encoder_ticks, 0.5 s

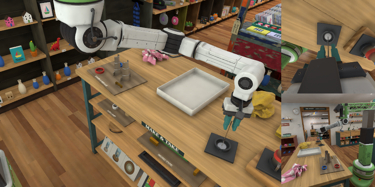R joints -3 73 88 77 -73 -88 -119, 749 -342 136, 0 0 -100, 71 -71 0, 22. Torso joints 551. Base. Camera 86 -628 757, 48 63 -61, 82 -58 4
2013,2878,3053,2924,1216,1050,695,22,551,0,0,2048

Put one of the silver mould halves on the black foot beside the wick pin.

1957,2911,3040,2964,1186,1020,699,56,552,0,0,2048
